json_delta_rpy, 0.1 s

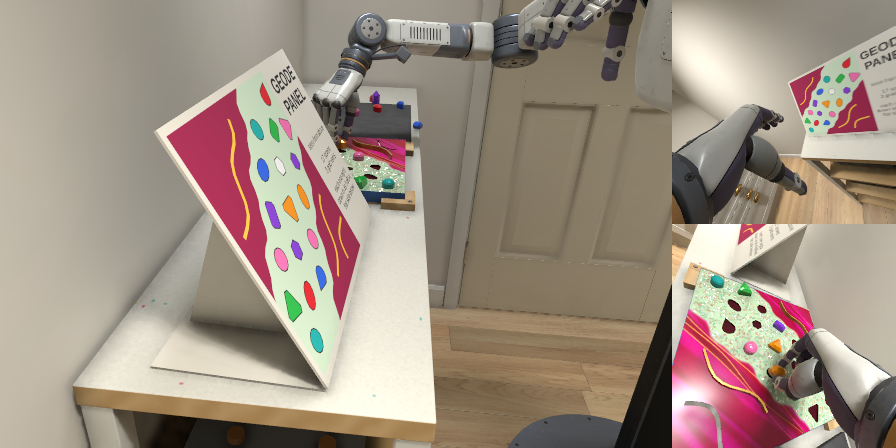R 410 -536 901, 3 2 -100, 85 52 3, 6, tips 16 31 124, 16 60 125, 7 45 63, -10 42 56, -22 42 51. L 381 22 1162, 34 0 -94, -94 -2 -34, 96, tips 15 12 123, 21 -106 124, 4 -106 125, -13 -107 122, -28 -104 102. Base. Camera 832 470 1257, -34 -82 -45, -93 37 2

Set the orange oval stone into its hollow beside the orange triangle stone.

{"right": {"position": {"x": 0.7, "y": -0.2, "z": -0.5}, "rotation": {"roll": -0.2, "pitch": -0.1, "yaw": -0.2}, "grip": 0.00}}
